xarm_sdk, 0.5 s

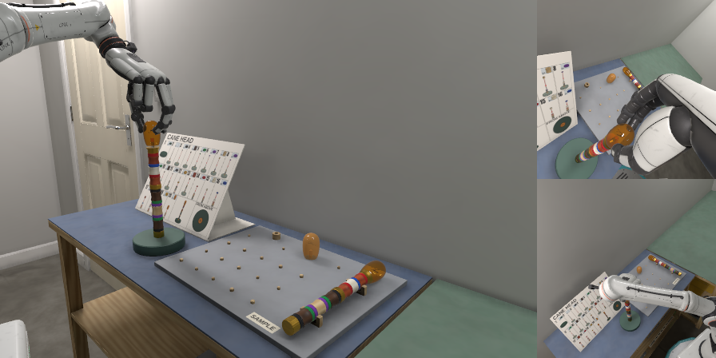R 512 285 333, 0 0 -100, 57 -82 0, 33, tips 21 39 176, 34 94 178, 9 93 178, -14 60 79, -31 60 72. Base. Camera 220 -689 429, 54 80 -24, 83 -56 0
arm.set_servo_cartesian([512.5, 285.0, 332.7, 179.9, -0.1, 34.6])
arm.set_gripper_position(207)
arm.move_thumb(21.0, 39.0, 176.2)
arm.move_index(33.6, 93.6, 178.2)
arm.move_middle(8.7, 93.4, 178.2)
arm.move_ring(-14.2, 60.5, 79.2)
arm.move_little(-31.4, 59.8, 72.0)
base.move(0.0, 0.0, 0.0)

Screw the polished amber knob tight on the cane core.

arm.set_servo_cartesian([511.8, 285.7, 333.0, 179.8, 0.4, 35.7])
arm.set_gripper_position(230)
arm.move_thumb(21.0, 36.4, 176.3)
arm.move_index(34.0, 96.1, 178.2)
arm.move_middle(8.8, 95.9, 178.6)
arm.move_ring(-14.6, 60.0, 79.6)
arm.move_little(-30.8, 59.8, 72.1)
